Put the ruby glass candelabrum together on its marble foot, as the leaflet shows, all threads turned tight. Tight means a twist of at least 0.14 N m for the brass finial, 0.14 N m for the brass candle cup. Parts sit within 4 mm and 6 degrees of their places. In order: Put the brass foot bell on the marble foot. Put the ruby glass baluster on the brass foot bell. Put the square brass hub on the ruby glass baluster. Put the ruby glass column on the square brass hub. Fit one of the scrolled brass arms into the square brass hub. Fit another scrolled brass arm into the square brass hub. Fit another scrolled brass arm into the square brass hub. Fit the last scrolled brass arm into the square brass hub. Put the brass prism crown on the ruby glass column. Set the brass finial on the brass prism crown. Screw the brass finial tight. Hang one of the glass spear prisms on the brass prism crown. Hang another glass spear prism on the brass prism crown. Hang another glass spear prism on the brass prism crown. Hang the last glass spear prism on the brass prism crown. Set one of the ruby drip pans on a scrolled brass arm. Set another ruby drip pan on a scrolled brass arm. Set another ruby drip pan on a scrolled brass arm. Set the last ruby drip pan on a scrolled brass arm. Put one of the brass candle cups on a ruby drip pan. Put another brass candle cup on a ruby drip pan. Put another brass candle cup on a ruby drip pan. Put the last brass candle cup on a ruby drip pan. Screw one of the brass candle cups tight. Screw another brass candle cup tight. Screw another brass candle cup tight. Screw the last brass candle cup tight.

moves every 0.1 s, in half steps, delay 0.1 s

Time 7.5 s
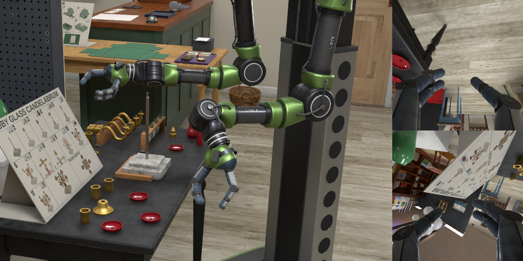C518 R418620713437524426575544450054t500464645i512534646m488534646e550612765 L513667605482590460591500458047t500532646i512469647m488469647e587614667

hold
hold
L504498500
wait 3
R502500502500502500500 L504498500
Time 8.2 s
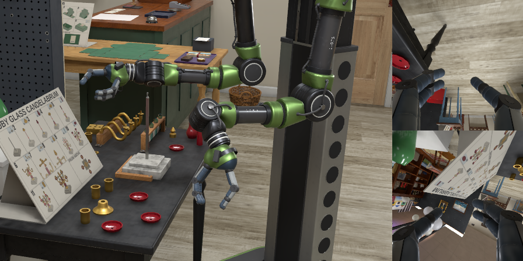C518 R418620713437524426575544450054t500464645i512534646m488534646e550612765 L513667605482590460591500458047t500532646i512469647m488469647e588614667

R498508516499510494500 L520498498
R494520532500520484500 L541500497
R488536553499534474500 L571500492
R488548571500546464500 L594500489
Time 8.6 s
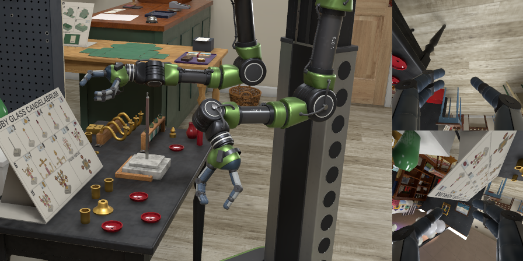C518 R416623717432529432573539444054t500464645i512534646m488534646e551612765 L519667604482590460591500458047t500532646i512469647m488469647e592614669

R495564592501560454500 L608500489502500500500
R512574606500572446500 L606500488
R541580612499578439500 L588500490
R571580611497582437500 L565500494
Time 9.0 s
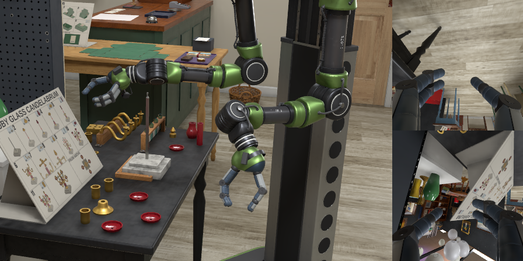C518 R417635734423549459556520419054t500464645i512534646m488534646e552612767 L535667602482590461591501458047t500532646i512469647m488469647e604614675

R607574601495582439500 L539500497
R635562586490580444500
R658542559481568459500
R667528536475556473500
